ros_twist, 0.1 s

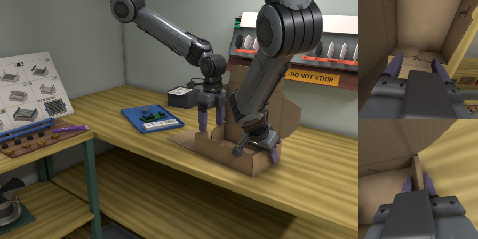R 307 -65 29, 57 13 -81, 22 -98 0, 29. L 230 144 80, 1 0 -100, -97 -23 -1, 77. Base. Camera -419 -751 512, 47 81 -35, 87 -50 0

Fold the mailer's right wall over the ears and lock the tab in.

right_twist: {linear: {x: 0.000, y: 0.000, z: 0.000}, angular: {x: 0.00, y: 0.00, z: 0.00}}
right_gripper: {position: 0.000}
left_twist: {linear: {x: 0.000, y: 0.000, z: 0.000}, angular: {x: 0.00, y: 0.00, z: 0.00}}
left_gripper: {position: 0.077}
cmd_vel: {linear: {x: 0.000, y: 0.000}, angular: {z: 0.00}}
